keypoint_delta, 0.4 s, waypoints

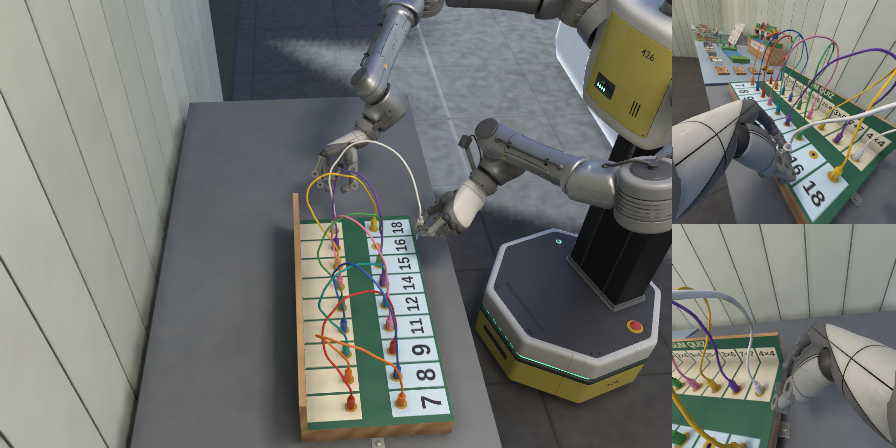R 2 947 1053, -5 71 -70, -100 -1 6, 10, tips 17 32 122, 18 70 123, 7 47 77, -11 45 68. L 184 950 945, -69 71 15, 22 0 98, 1, tips 18 -38 122, 19 -62 124, 7 -48 68, -11 -47 61. Base. Camera 1056, 0 71 71, 100 0 0

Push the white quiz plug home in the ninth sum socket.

R484499529521499502512500497t500500500i500500500m500500503r500498503 L441502503499502492502502501t501491497i502509496m500500500r500500501 B500500500
